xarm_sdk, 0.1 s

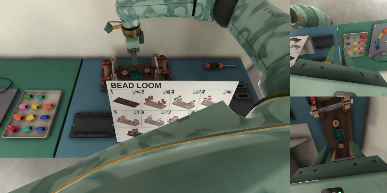R 514 -145 158, -1 -1 -100, 96 -27 0, 66. L 344 312 314, -7 0 -100, 66 75 -5, 22. Base. Head -23 63. Camera 97 -24 596, 42 -18 -89, -39 -92 0
right.set_servo_cartesian([513.6, -145.5, 158.2, -179.8, 0.5, 74.4])
right.set_gripper_position(510)
left.set_servo_cartesian([343.7, 312.1, 313.8, -177.4, -2.9, 138.4])
left.set_gripper_position(168)
base.move(0.0, 0.0, 0.0)
head.move(-22.9, 63.0)

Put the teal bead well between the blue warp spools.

finish()
